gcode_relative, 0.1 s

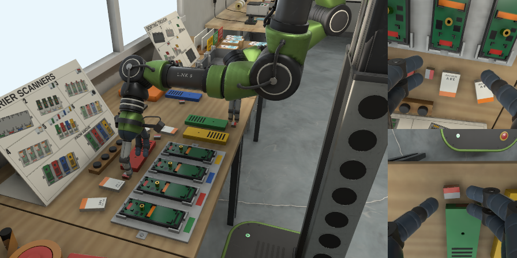R 258 -167 50, 0 0 -100, -10 100 0, 33, tips 0 -25 146, 12 24 147, -12 24 147. L 436 280 108, 0 0 -100, -9 100 0, 68, tips 0 43 145, 12 -42 146, -12 -43 146. Base. Camera 61 880 623, 28 -81 -52, -95 -33 0

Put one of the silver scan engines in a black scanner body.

T1 G91 G1 X0.3 Y-0.2 Z-7.0 A0.0 B0.0 C0.0 S32.7
T2 G91 G1 X0.0 Y0.0 Z0.0 A0.0 B0.0 C0.0 S67.9
